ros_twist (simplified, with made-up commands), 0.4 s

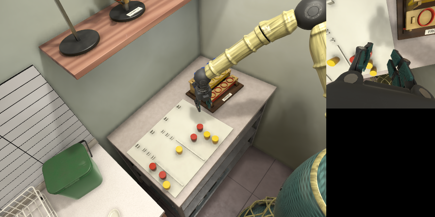R 719 -185 168, 1 -1 -100, -56 -83 0, 50. Base. Camera 274 438 1123, 51 -38 -77, -74 -65 -16

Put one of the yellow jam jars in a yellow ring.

twist: {linear: {x: -0.141, y: 0.149, z: -0.081}, angular: {x: 0.01, y: 0.00, z: 0.73}}
gripper: {position: 0.050}
cmd_vel: {linear: {x: 0.000, y: 0.000}, angular: {z: 0.000}}
